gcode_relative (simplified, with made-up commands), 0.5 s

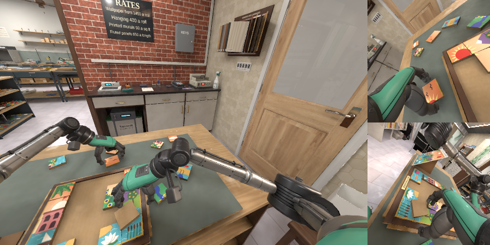R 397 9 73, 4 16 -99, 24 96 16, 66, tips 15 6 124, 24 87 125, 6 87 125, -10 40 66, -22 39 60. L 658 108 33, -1 1 -100, -26 97 1, 65, tips 15 -8 124, 24 -88 125, 7 -89 125, -10 -40 66, -21 -39 59. Base. Camera 148 -34 466, 82 -34 -47, -36 -93 5

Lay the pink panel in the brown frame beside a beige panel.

T1 G91 G1 X0.0 Y0.0 Z0.0 A0.0 B0.0 C0.0 S66.0
T2 G91 G1 X0.8 Y0.2 Z-6.6 A-0.3 B-0.1 C0.2 S54.7
T2 M100 (thumb) 0.0 -5.4 0.0
T2 M100 (index) 0.0 7.3 0.0
T2 M100 (middle) 0.0 6.8 0.0
